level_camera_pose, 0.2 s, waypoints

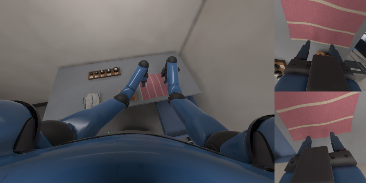R 257 715 545, -1 100 0, -20 0 98, 66. L 43 714 503, -1 100 0, 19 0 -98, 66. Base. Camera 1586, 0 87 50, 100 1 0
R564679386499600500480500598066 L511679376499600500519500402066 B500500500

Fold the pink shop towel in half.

R563678386500600500481500598066 L510679376500600500519500402066 B501494494
